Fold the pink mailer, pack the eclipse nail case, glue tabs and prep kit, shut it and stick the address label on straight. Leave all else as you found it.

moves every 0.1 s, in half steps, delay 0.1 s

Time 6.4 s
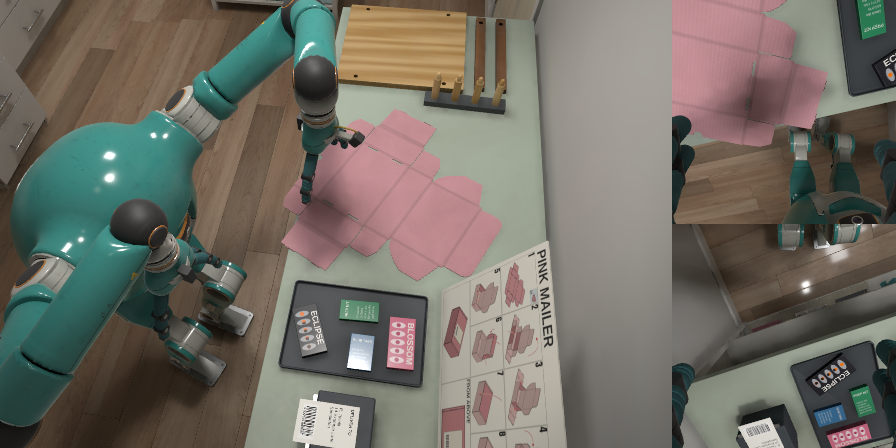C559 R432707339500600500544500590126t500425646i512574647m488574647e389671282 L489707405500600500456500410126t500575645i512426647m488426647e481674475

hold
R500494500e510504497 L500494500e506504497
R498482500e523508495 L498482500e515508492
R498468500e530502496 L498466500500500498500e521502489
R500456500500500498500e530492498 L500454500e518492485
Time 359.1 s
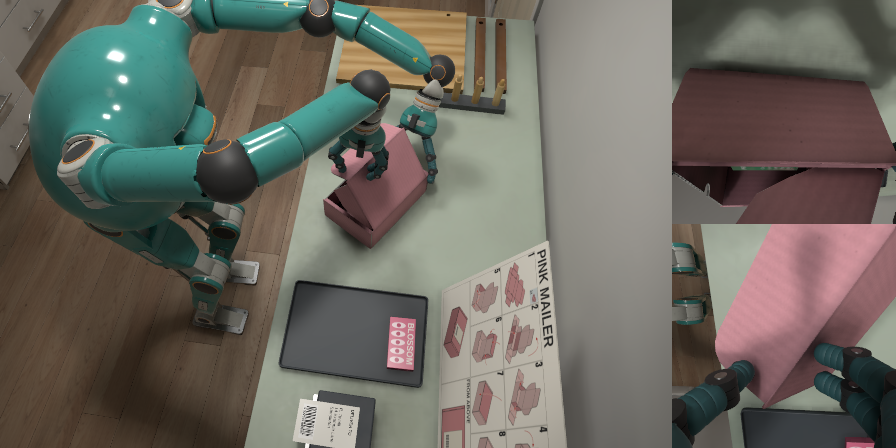C559 R505726417490599501599511488043t500470646i512529646m488530646e457656366 L534758444469579447582494443126t500581641i512416640m488419642e487692510

Ri500499501 L470502517500470500500
L465502518500466500500
L461502519500462500500e480450576
L460502515500462500500
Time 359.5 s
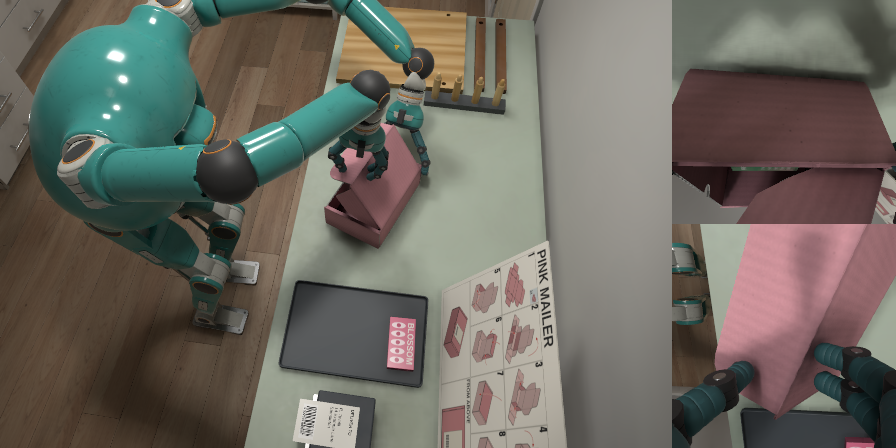C559 R505726417490599501599510488043t500470645i512530647m488530646e457656366 L527758448481579442592494462126t500581641i512416640m488419642e484682528

L461502511498464500500
L465502508498468502500
L470502505498472502500
L480502503500480500500
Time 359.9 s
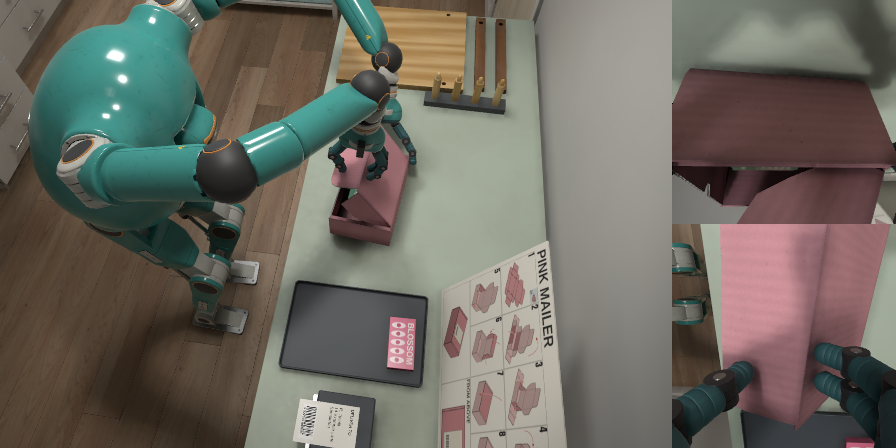C559 R505726417490599501599510488043t500470645i512530647m488530646e457656366 L520758450496579438599495487126t500581641i512416640m488419642e480674537

Ri500498499 L488502502500488500500
L494502501500494500500
hold
hold
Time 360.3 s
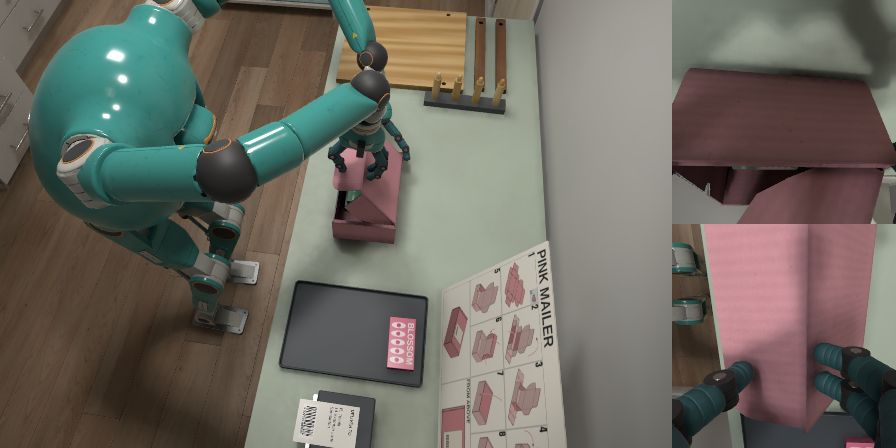C559 R505726417490599501599510488043t500470645i512529647m488530646e457656366 L517758450501578438600494495126t500581641i512416640m488419642e479671537

Lt500493503i500507503m500504502
Lt500498501i500502501m500501501
Lt500501500i500499500m500499500
Lt500502499i500498499m500498499
Lt500503498i500497498m500497498
Rt500500501i500499500 Lt500504497i500497497m500496497
Lt500511491i500490493m500489493
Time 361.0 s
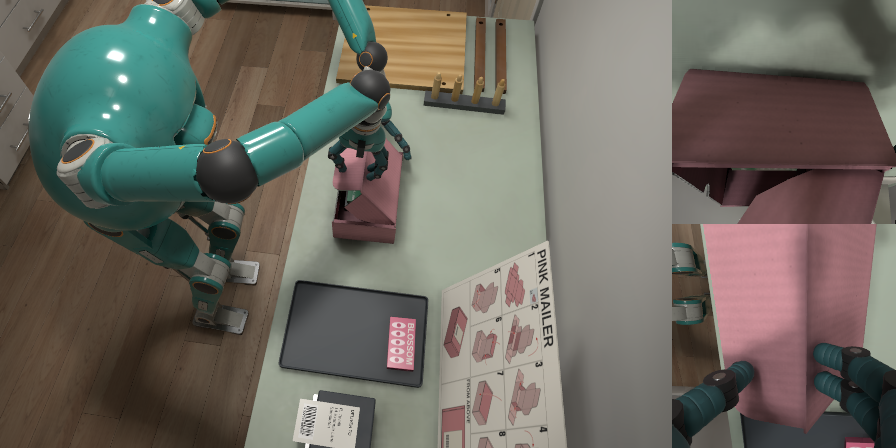C559 R505726417490599501599510488043t500469645i512529647m488530646e457656366 L517758450501579438600495495126t500585639i512412638m488415640e479672537

Lt500511492i500492494m500490493
Li500494496m500492495
Ri500499500 Li500498499m500496497
Ri500500499 L500500498496500501500
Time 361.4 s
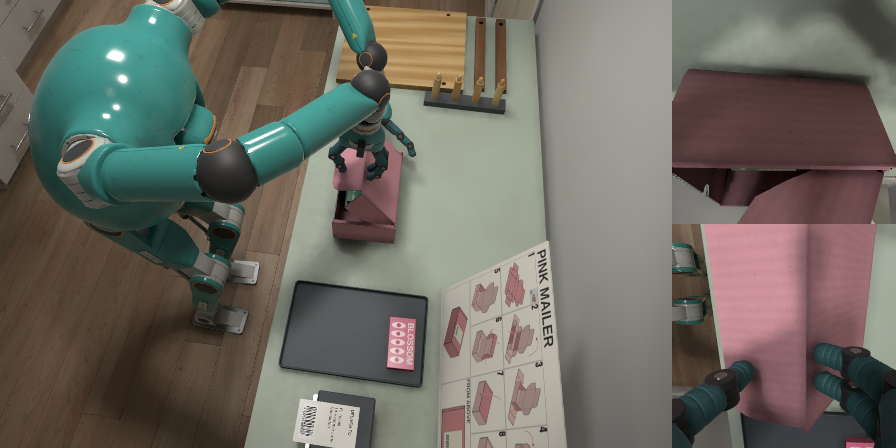C559 R505726417490599501599510488043t500470646i512529647m488530646e457656366 L517758450501579438600495495126t500596631i512405633m488405633e479672537

L502508500483506505500
Rt500499499 L505516503465512510500
Rt500500499i500500501 L508518509455512512500
Ri500500501 L507516507457512509500
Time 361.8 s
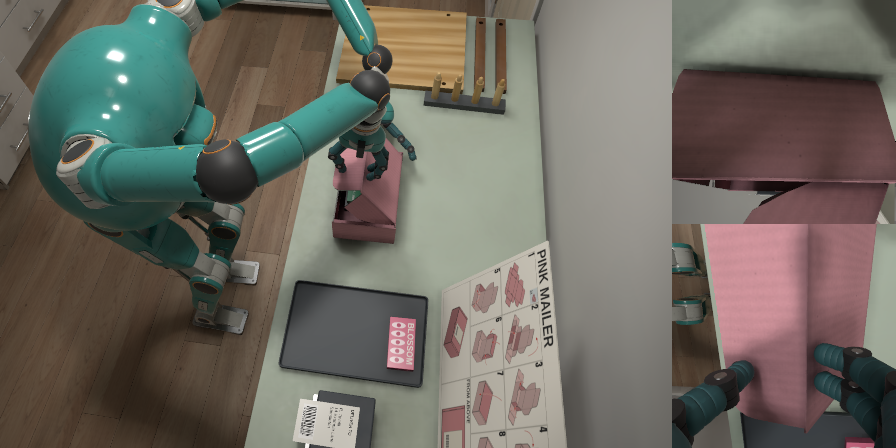C559 R505726417490599501599510488043t500469645i512529646m488530646e457656366 L518761450492563423599499489126t500596631i512404633m488405633e478689545

L505508503472506505500
L502502500490502502500
hold
hold
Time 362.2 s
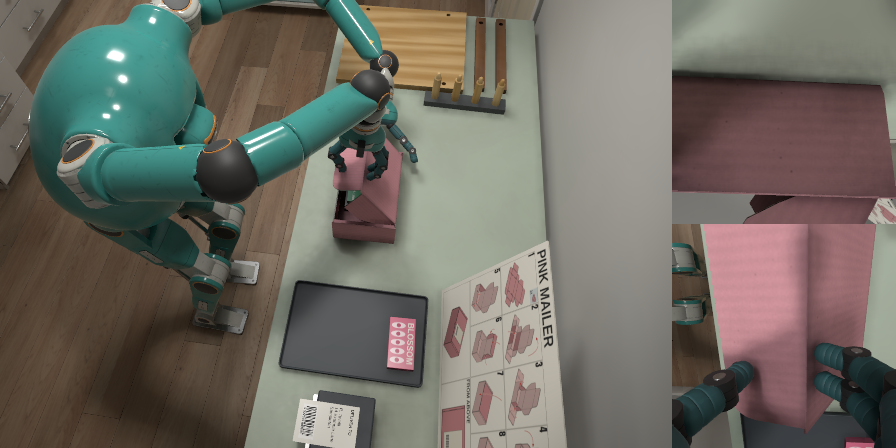C559 R505726417490599501599510488043t500470645i512530647m488530646e457656366 L519761451488553416599500486126t500596631i512404633m488405633e477697547

hold
Rt500500501
Lt500492507i500509506m500509506
Lt500488509i500512508m500512508
Lt500487509i500511507m500512508
L500500500t500487508i500511507m500496497
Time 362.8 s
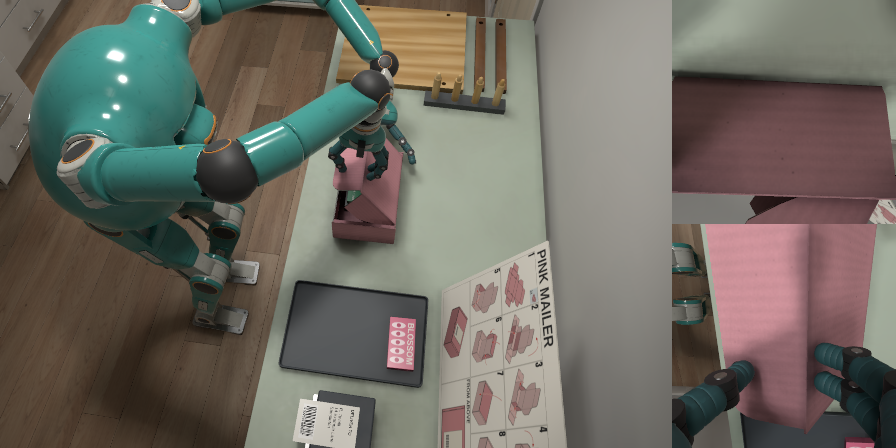C559 R505726417490599501599510488043t500470646i512530647m488530646e457656366 L518761451488553416599500486126t500588638i512412638m488411638e477697547

Lt500499500i500501500m500501500
Lt500499500i500502500m500505502
Rt500500499i500499499 Lt500499500i500502500
Lt500495502i500504502m500507504
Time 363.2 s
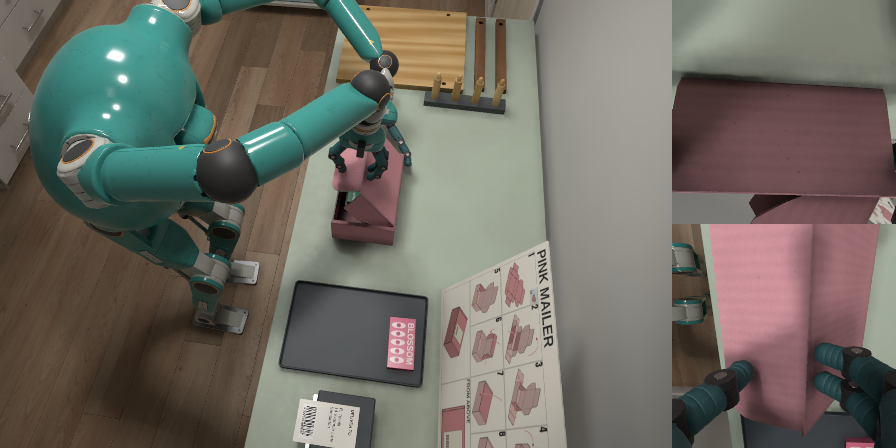C559 R505726417490599501599510488043t500469646i512530647m488530646e457656366 L518761451488553416599500486126t500582641i512417641m488414638e477697547

hold
Lt500495502i500503502m500506503
Ri500499500 Lt500495503i500504502m500506503
Lt500494503i500505502m500507504
Lt500493504
Lt500491504i500506503m500508504
Lt500490504i500507503m500509504
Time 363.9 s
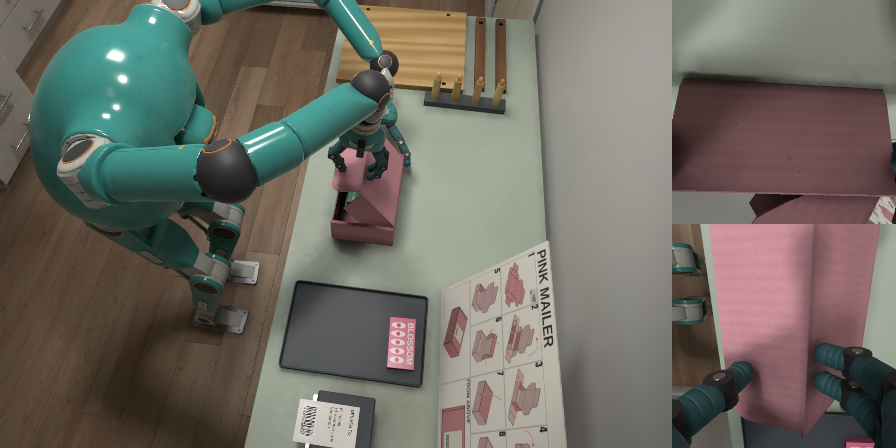C559 R505726417490599501599510488043t500469645i512530646m488530646e457656366 L518761451488553416599500486126t500581642i512420642m488416640e477697547

Ri500498501 Lt500489504
Lm500509504
R499504506499502492500
R496508515497508480500
R495514521495510472500
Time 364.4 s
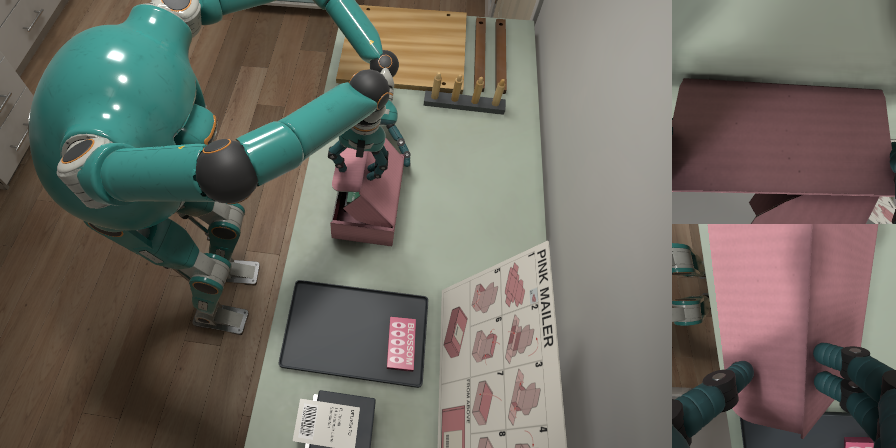C559 R505727418494600501599506486043t500469645i512529647m488530646e456654366 L518761451488553416599500486126t500580642i512420642m488417640e477697547

R495522521494506466500t500500501
R495530521494502466500
R495536521495500468500
R493540517495500468500t500501500
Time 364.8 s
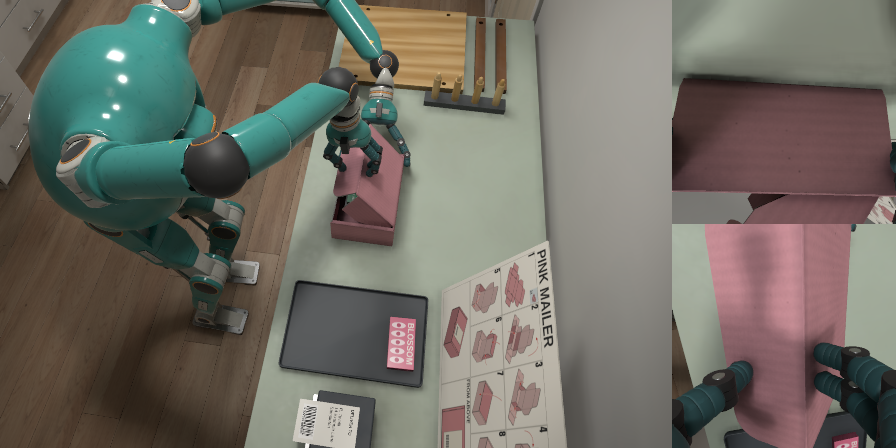C559 R505732422519598496597481483044t500469646i512529647m488530646e454650366 L518761451488553416599500486126t500580642i512420642m488417640e477697547

R488542510494500466500i500499499
R485542505494500465500e498482527
R484540503492500465500
R484540503492500467500
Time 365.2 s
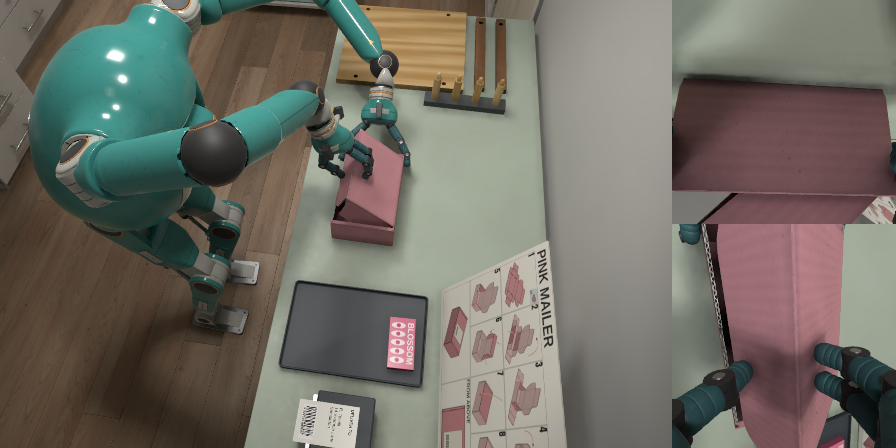C559 R502740424544590492588455484044t500469646i512529646m488530646e453646372 L518761451488553416599500486126t500580642i512420642m488417640e477697547

R484544503492502467500t500501500
R490534502496502474500 Lm500507504
R498516500
R502504500499500496500i500499500
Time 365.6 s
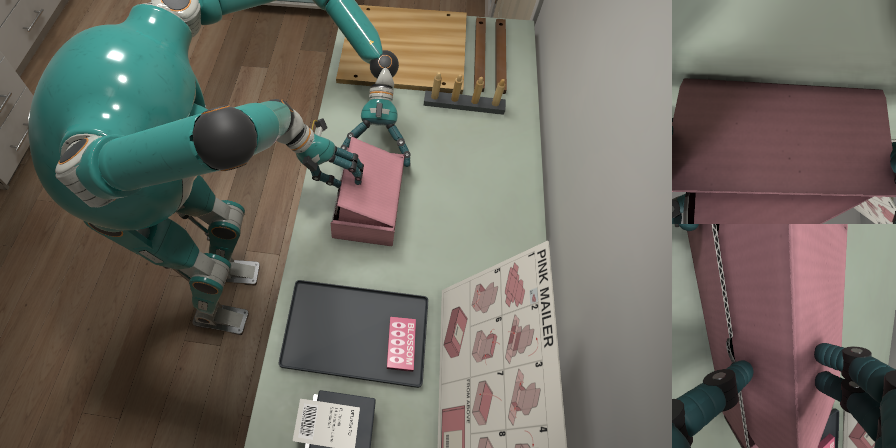C559 R500747425561578489577438486044t500469646i512529646m488530646e457650377 L518761451488553416599500486126t500580642i512420642m488417640e477697547

Rt500502500m500499501
hold
R505500495502500512500
R511498492506500534500m500498500
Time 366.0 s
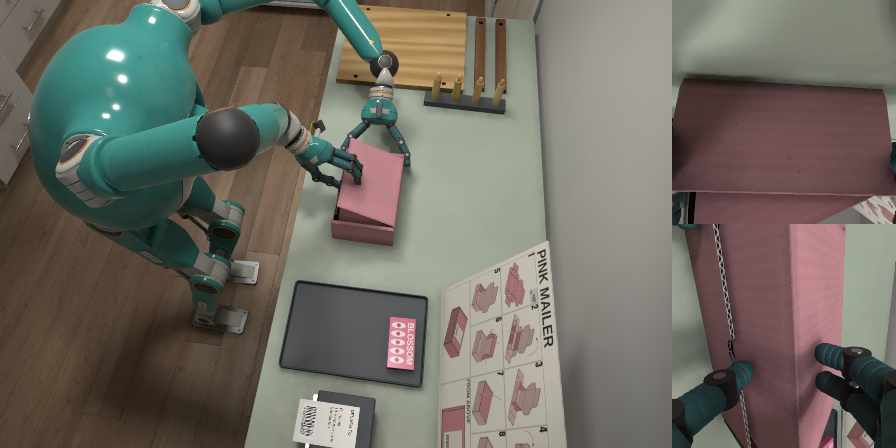C559 R499747425561578489577438486044t500469646i512530646m488531647e456649376 L518761451488553416599500486126t500580642i512420642m488416640e477697547

R513496492508502547500t500502499
R509498494511500551500
R506506497511500553500i500499501m500498499
R504514497511500553500t500499500m500498499
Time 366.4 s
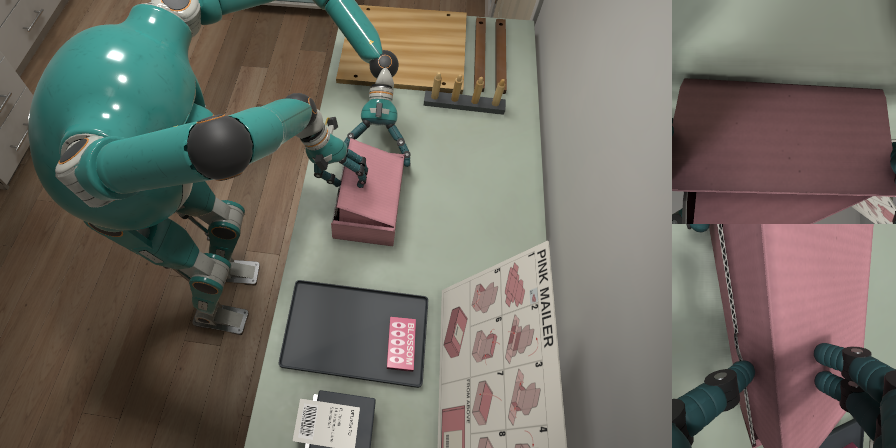C559 R500747424531595494593469483042t500471645i512529646m488530647e456651370 L518761451488553416599500486126t500580642i512420642m488416640e477697547

R502522498510500547500
R502532500508500533500i500501500
R500530500503500518500m500499500
R500516500501498508500
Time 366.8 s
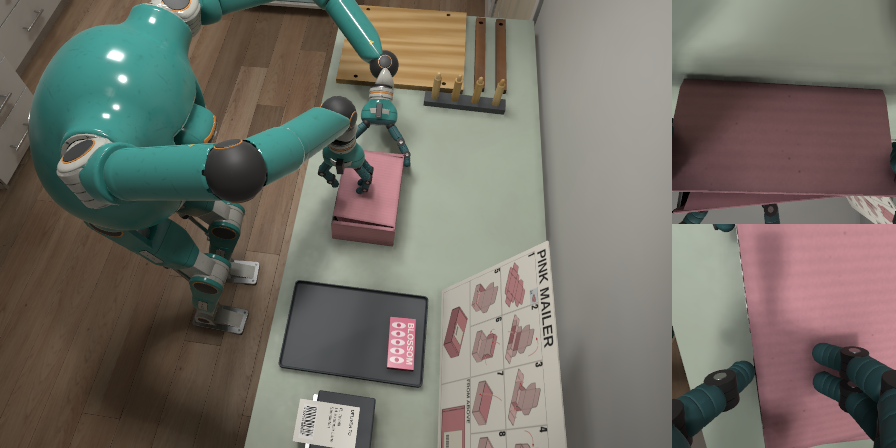C559 R500752424502600500598498481042t500470645i512528647m488528646e460661369 L518761451488553416599500486126t500580642i512420642m488416640e477697547

hold
R498504498500500502500m500500501
hold
Ri500502500m500500501
R500490498t500508500i500492500m500492500e496488503 Lt500495503i500504502m500504502
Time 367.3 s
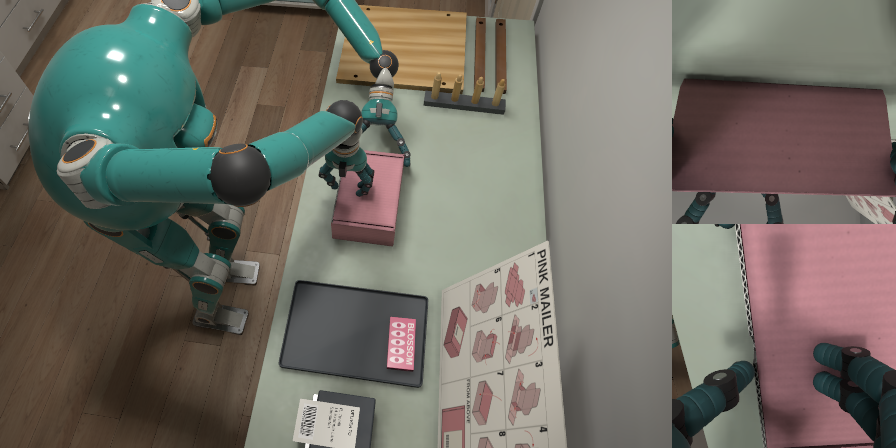C559 R500752424501600500598499482042t500470645i512529647m488529646e460661369 L518761451488553416599500486126t500580642i512420642m488416640e477697547

R500460498t500503500i500497500m500498500 Lt500500499i500500501m500500501
R494442477498500498500t500512497i500490498m500491498 L501488508t500501499i500498499m500498499
R481446436493502495500t500521492i500482494m500483494 L504464522t500502498i500497498m500498498
R472462403491502493500t500503501i500496500m500496500 L509440527507510493500t500503498i500496497m500497497
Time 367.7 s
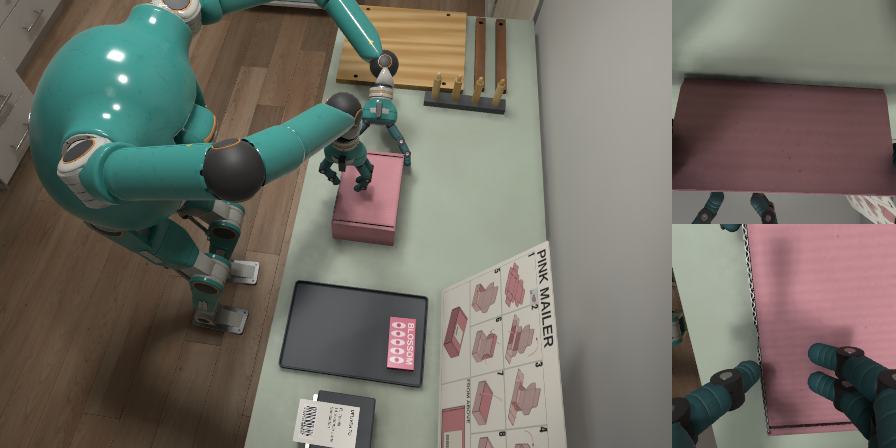C559 R499743420502600499598498482027t500479644i512522646m488522646e455654363 L519759452488553416599500486126t500582640i512418642m488414640e476695549

R467482386490500491500t500497502e440470421 L512430524517526479500t500510493i500491494m500492494
R465496378490500489500t500504500i500496500m500496500 L517432515524538472500t500515489i500486491m500487492
R465500378488502490500t500497501i500502501m500502501 L517442507527542469500i500488492m500490494
R474500407491502493500t500504499i500496499m500497499 L512462502522532474500t500508494i500492495e514454463
